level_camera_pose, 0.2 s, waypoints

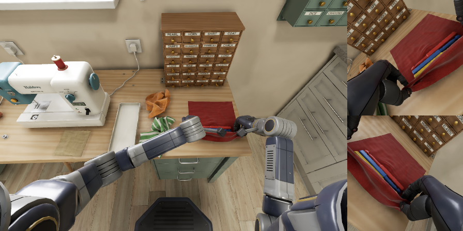R 301 636 340, 1 100 -6, -19 6 98, 0, tips 16 44 122, 21 57 125, 5 56 124, -12 52 122, -28 54 110. L 89 635 343, -1 100 -4, -14 -4 -99, 0, tips 16 -40 123, 16 -55 124, 7 -45 63, -11 -43 56, -22 -42 51. Base. Head 0 55. Camera 904, 0 82 57, 100 0 0
R575659335501600494481506598000t500500500i500500500m500500500r500500500l500500500 L522659336499600496486496401000t500500500i500500500m500500500r500500500l500500500 B500500500 E500500

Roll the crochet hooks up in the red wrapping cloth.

R575657337502600490481510598000t501509496i499492497m500498499r500501500l500501500 L522657338499600493486492401000t501487495i502512495
